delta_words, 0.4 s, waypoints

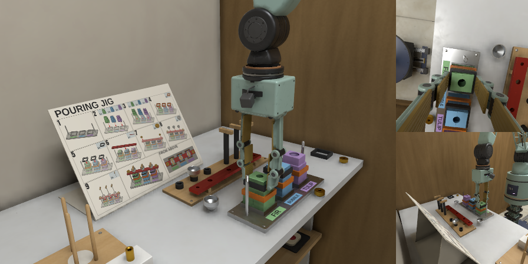R 139 354 696, 0 100 0, -72 0 69, 58. Camera 456, -1 32 95, 100 3 0

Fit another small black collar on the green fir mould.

R right 0 tipaway 0 open 15
